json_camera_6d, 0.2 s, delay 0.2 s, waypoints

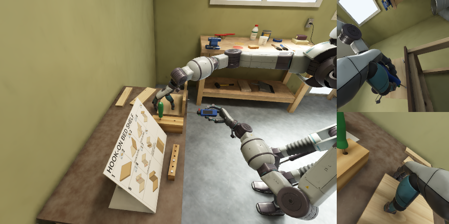R -26 -29 1157, 12 79 60, -98 2 18, 92, tips 21 3 153, 30 116 154, 6 116 154. L 268 16 1142, -99 -8 9, -11 87 -48, 28, tips 15 -34 151, 33 -77 152, 5 -88 155. Base. Camera 727, 1 -78 -62
{"right": {"position": [-0.026, -0.029, 1.157], "rotation": [-0.129, 0.616, -0.777, -0.984, 0.015, 0.176], "gripper": 0.092, "thumb": [0.021, 0.003, 0.153], "index": [0.030, 0.116, 0.154], "middle": [0.006, 0.116, 0.154]}, "left": {"position": [0.268, 0.016, 1.142], "rotation": [0.046, 0.486, 0.873, -0.112, 0.871, -0.479], "gripper": 0.028, "thumb": [0.015, -0.034, 0.151], "index": [0.033, -0.077, 0.152], "middle": [0.005, -0.088, 0.155]}, "base": [0.000, 0.000, 0.000]}

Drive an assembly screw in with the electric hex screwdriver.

{"right": {"position": [-0.022, -0.019, 1.163], "rotation": [-0.127, 0.620, -0.775, -0.985, 0.012, 0.170], "gripper": 0.077, "thumb": [0.021, 0.003, 0.153], "index": [0.030, 0.111, 0.154], "middle": [0.006, 0.112, 0.154]}, "left": {"position": [0.271, 0.015, 1.141], "rotation": [0.052, 0.423, 0.905, -0.110, 0.903, -0.416], "gripper": 0.013, "thumb": [0.014, -0.072, 0.136], "index": [0.030, -0.059, 0.146], "middle": [0.007, -0.067, 0.148]}, "base": [0.001, 0.000, 0.001]}
